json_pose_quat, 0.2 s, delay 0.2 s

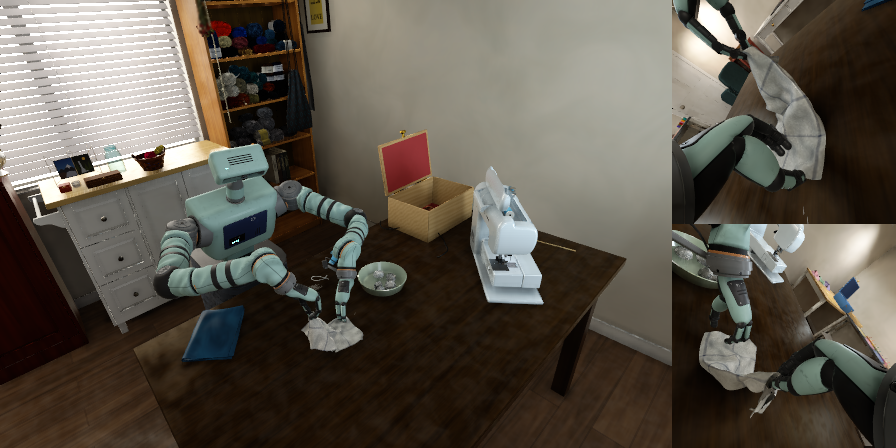R 698 -91 141, 0 0 -100, 75 67 0, 0, tips 14 39 104, 16 50 105, 5 42 105. L 669 46 37, -1 0 -100, -66 76 1, 31, tips 13 -17 105, 18 -60 105, 3 -61 105. Base. Camera 1388 -509 845, -70 54 -47, 65 76 -8
{"right": {"position": [0.698, -0.091, 0.141], "rotation": [0.001, -0.408, -0.913, -0.001], "gripper": 0.000, "thumb": [0.014, 0.039, 0.104], "index": [0.016, 0.050, 0.105], "middle": [0.005, 0.042, 0.105]}, "left": {"position": [0.669, 0.046, 0.037], "rotation": [0.002, 0.350, -0.937, -0.002], "gripper": 0.031, "thumb": [0.013, -0.017, 0.105], "index": [0.018, -0.060, 0.105], "middle": [0.003, -0.061, 0.105]}, "base": [0.000, 0.000, 0.000]}

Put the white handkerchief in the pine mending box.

{"right": {"position": [0.697, -0.091, 0.139], "thumb": [0.016, 0.063, 0.092], "index": [0.016, 0.036, 0.099], "middle": [0.004, 0.034, 0.100]}, "left": {"position": [0.666, 0.042, 0.015], "gripper": 0.032, "index": [0.018, -0.062, 0.105], "middle": [0.003, -0.062, 0.105]}}
